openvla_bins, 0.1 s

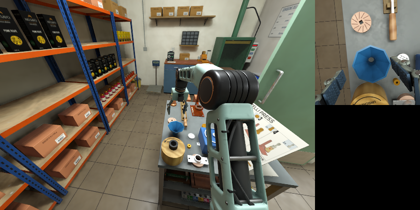R 136 48 748, 0 77 64, 100 -3 4, 95. Base. Head 12 33. Camera 1467, 0 -84 -55

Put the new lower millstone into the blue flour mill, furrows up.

128 132 146 131 127 128 176 128 128 128 128 128
